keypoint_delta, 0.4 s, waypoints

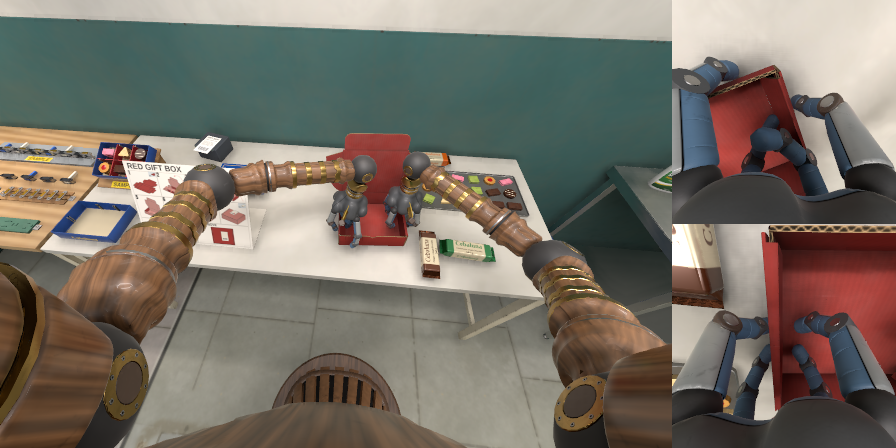R 246 813 586, 0 100 0, -70 0 72, 44, tips 0 -31 178, 32 1 178, 0 32 178, -31 0 179. L 22 798 550, -20 98 -4, -88 -20 -43, 29, tips 0 27 182, 90 0 179, 2 -22 183, 27 -1 112. Base. Head 5 55. Camera 1683, 0 82 57, 100 0 0

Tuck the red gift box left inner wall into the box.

R498515499511499496504502504t500499500i512498506m495506503r501500499 L491504501514503505482497491t500496500i500500500m495514493r496505505 B500500501 E500500
